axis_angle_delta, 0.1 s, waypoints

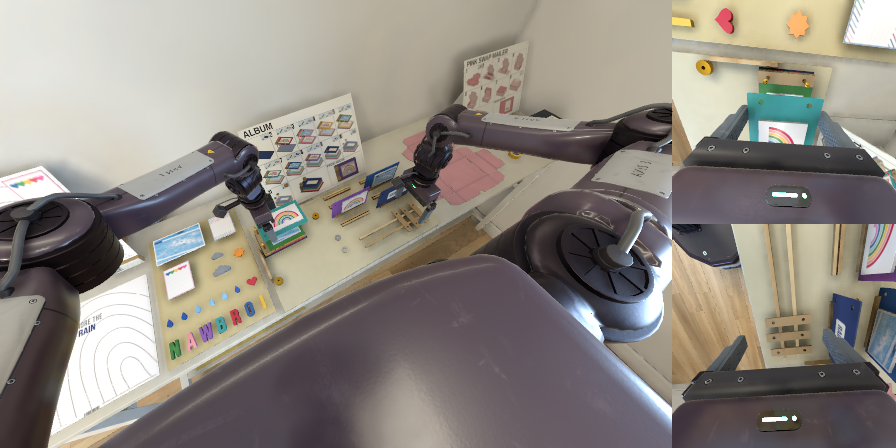R 361 -464 115, -1 2 -100, 100 -4 -1, 110. L 539 -41 105, 0 0 -100, 100 0 0, 99. Base. Head -31 58. Camera 114 -40 700, 45 -27 -85, -51 -86 0

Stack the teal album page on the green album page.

right position: 0.7 -0.4 -3.6; rotation: -0.49 -0.40 0.77 1.9
left position: 0.1 0.1 -1.1; rotation: -0.47 -0.27 -0.84 0.3; gripper: 8.8
base: 0.0 0.0 0.0
head: 0.7 -0.2
